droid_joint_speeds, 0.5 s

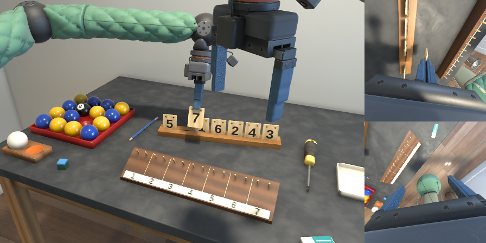R joints 117 37 -90 112 -64 97 -104, 638 -68 1142, 0 0 -100, 0 -100 0, 110. L joints 104 49 -101 94 115 -91 -3, 794 276 950, -22 -18 -96, -69 -67 29, 2. Torso joints 525. Camera 353 -362 1316, 46 75 -48, 85 -52 0

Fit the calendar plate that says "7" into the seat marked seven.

[0.00, 0.00, 0.00, 0.00, 0.00, 0.00, 0.00, 0.00, -0.13, -0.31, 0.13, -0.18, 0.45, -0.02, 0.05, 1.00, -0.002]
